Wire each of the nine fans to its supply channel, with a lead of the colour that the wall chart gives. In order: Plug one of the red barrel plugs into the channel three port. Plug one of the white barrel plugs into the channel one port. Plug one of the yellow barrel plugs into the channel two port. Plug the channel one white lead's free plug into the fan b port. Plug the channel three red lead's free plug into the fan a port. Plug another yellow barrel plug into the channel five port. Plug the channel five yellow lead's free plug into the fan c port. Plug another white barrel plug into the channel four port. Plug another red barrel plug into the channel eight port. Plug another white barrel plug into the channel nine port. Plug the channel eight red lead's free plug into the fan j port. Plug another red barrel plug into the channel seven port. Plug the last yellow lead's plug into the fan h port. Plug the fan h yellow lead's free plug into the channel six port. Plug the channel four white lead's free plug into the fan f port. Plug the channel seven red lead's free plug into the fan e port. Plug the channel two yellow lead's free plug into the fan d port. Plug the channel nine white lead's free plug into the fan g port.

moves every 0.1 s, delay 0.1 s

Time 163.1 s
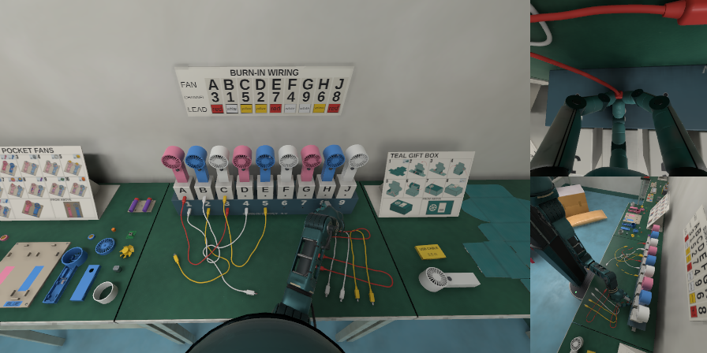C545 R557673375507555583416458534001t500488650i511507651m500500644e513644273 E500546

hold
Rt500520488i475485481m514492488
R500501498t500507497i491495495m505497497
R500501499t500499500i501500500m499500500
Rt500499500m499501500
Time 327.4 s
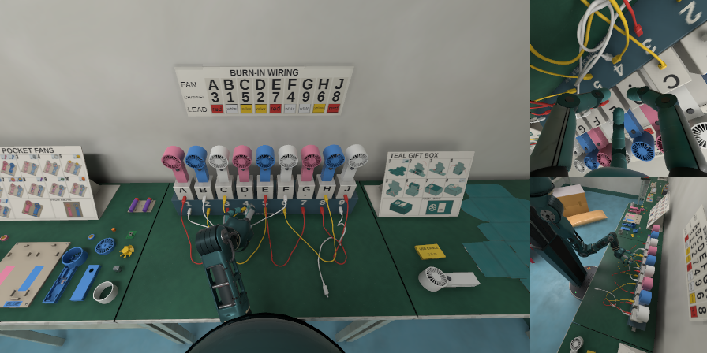C545 R484654358515538591471413540029t500477652i520511652m480512652e494648259 E500546

R501505498507518522500
R501504499507518523500
R502504500507518523500
R502503500506518522500
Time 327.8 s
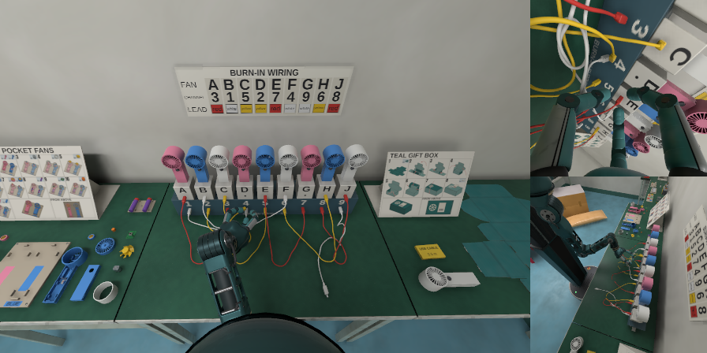C545 R484656357528534590512406532029t500477652i520511652m480512652e495649257 E500546

R501503501506519522500
R501503502506519522500
R501503504505518523500
R501502506505518523500
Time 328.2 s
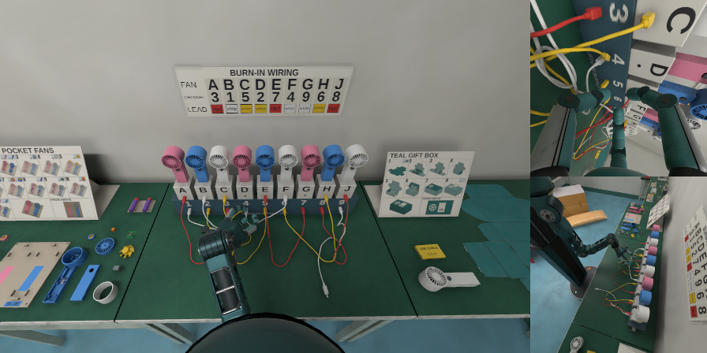C545 R485658357540538583548414515029t500477652i520511652m480512652e495649257 E500546

R501501508505519523500
R501501509505519522500
R501501510504518522500
R501500510504517521500
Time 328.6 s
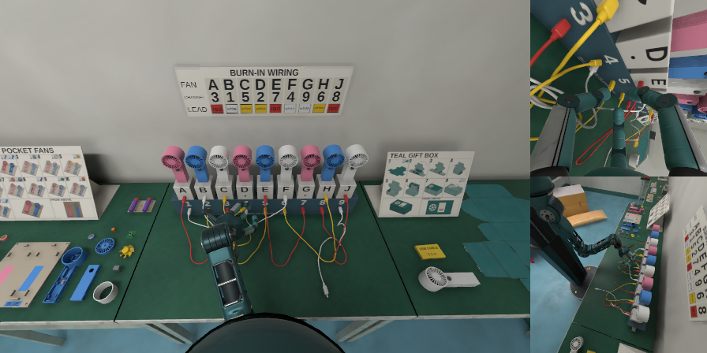C545 R486659360548547574575435492029t500477652i520511652m480512652e494648260 E500546

R502500509503514518500
R501500507502510513500
R501500503502505507500
hold
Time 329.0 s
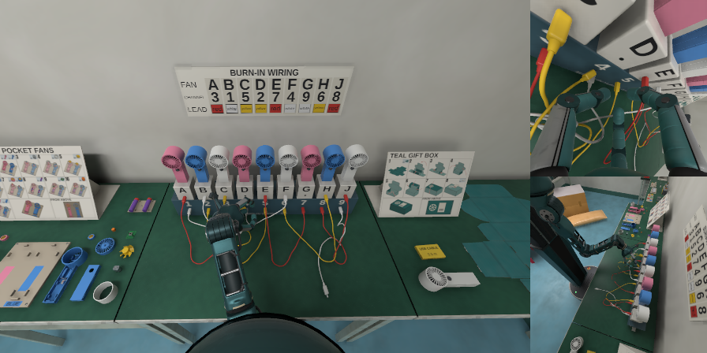C545 R487659363550557566586457472029t500477652i520511652m480512652e493647264 E500546

hold
R500499500500500500500
hold
R500500499500499500500
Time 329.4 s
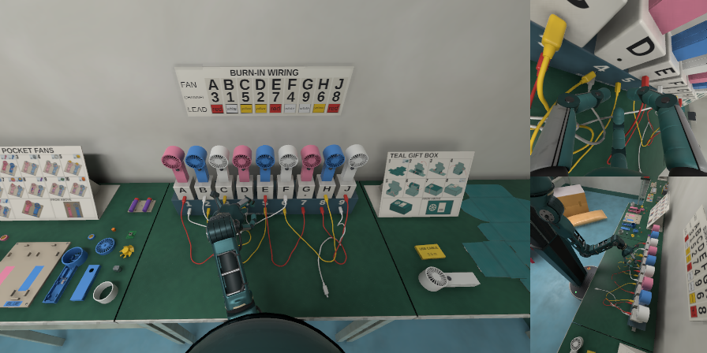C545 R487659364549557566587459471029t500477652i520511652m480512652e493647264 E500546

R498499490499494500500
R497499481498488500500
R495499473498482500500
R493500470497478501500
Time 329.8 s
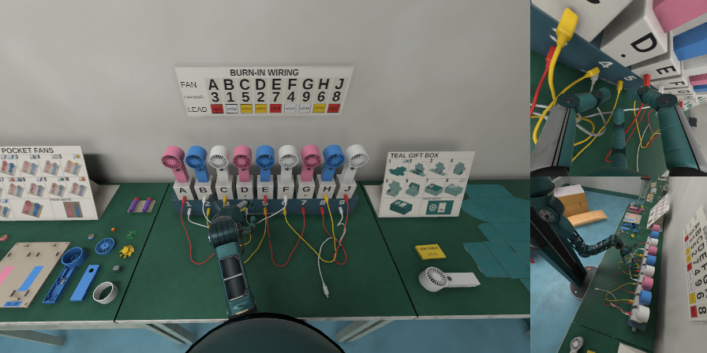C545 R486659360543558569589459479029t500477652i520511652m480512652e495648260 E500546

R490502471497476501500
R487505474497476501500
R485508477497476500500
R484509481497477500500
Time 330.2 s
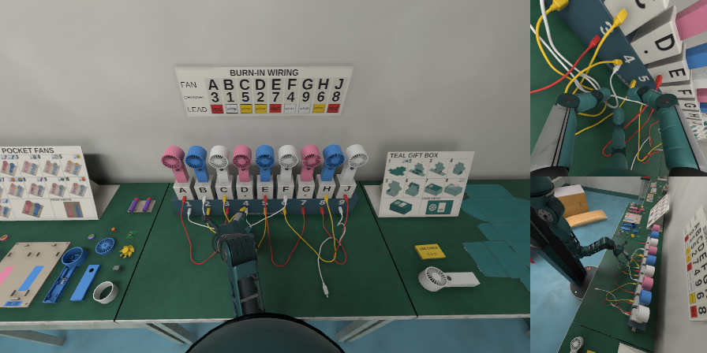C545 R481660348517562577591460512029t500477652i520511652m480512652e499650249 E500546

R486509487497480501500
R488508491498484501500
R493506496499491500500
R498503499499497500500
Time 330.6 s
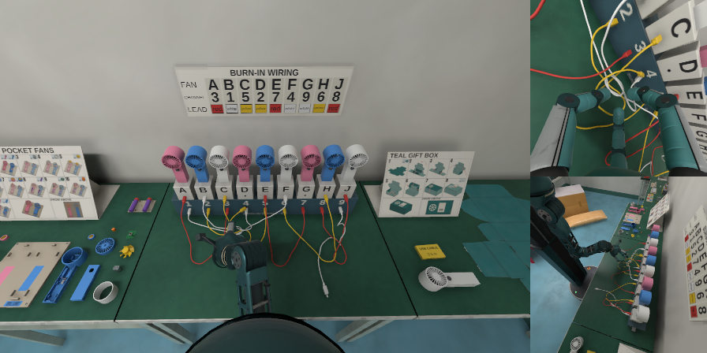C545 R474663341494564577584461539029t500477652i520511652m480512652e500650246 E500546

R500500500
hold
hold
hold
R494503504502498500500
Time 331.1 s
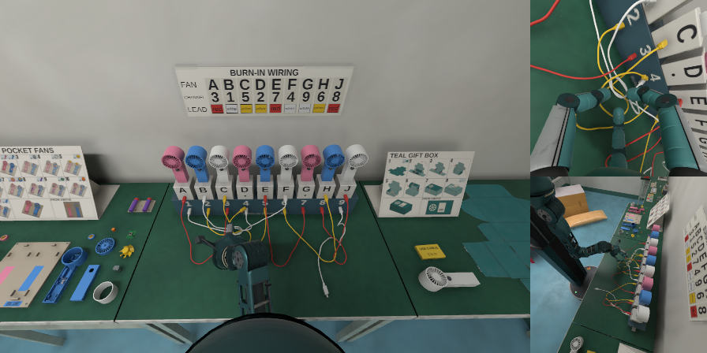C545 R473664341491565576582462542029t500477652i520511652m480512652e500650246 E500546

R489507508505496501500
R487515510506495501500
R489521509506495501500
R493521506504496501500
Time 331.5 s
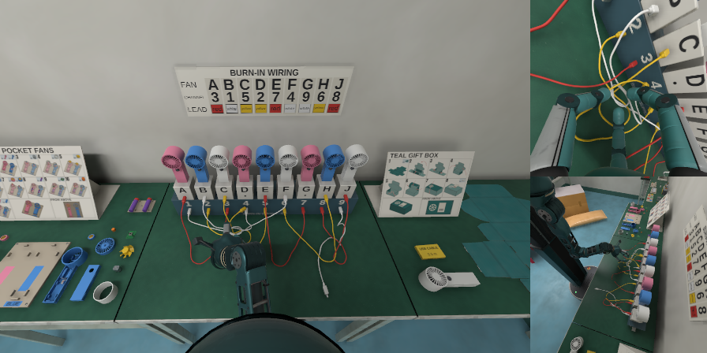C545 R470667344487560579581460543029t500477652i520511652m480512652e500650245 E500546

R498517503
R500509501
R500503500
hold
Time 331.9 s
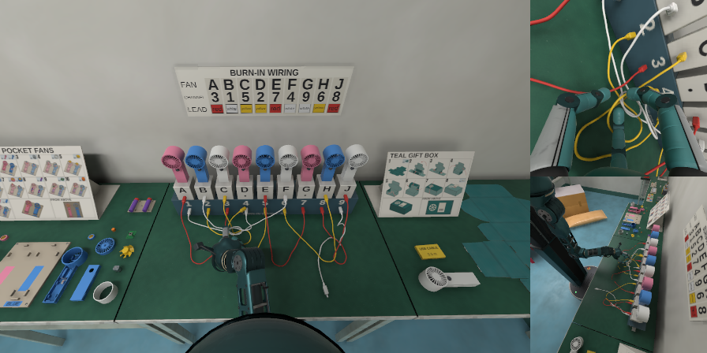C545 R468674346484557580580459545029t500477652i520511652m480512652e501650244 E500546

Rt500503500i498499500m502499500
Rt500505500i496498500m504498500
hold
Rt500505500i496498500m504498500
Rt500505500i496498500m504498500
